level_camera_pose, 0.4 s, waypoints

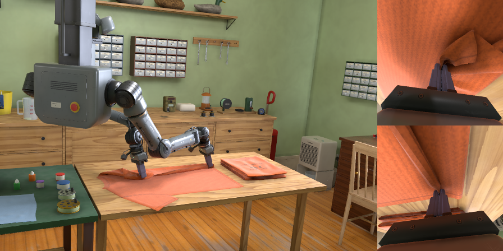R 170 666 2141, 31 94 14, -43 1 90, 3. L -196 664 1874, 27 96 0, -57 16 81, 6. Base. Camera 692, 1 20 98, 100 -7 0
R543666785531594514457501590003 L451666719527596500443516581006 B500500500

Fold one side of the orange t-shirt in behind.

R543667783531594514457501590026 L451666719527596500443516581025
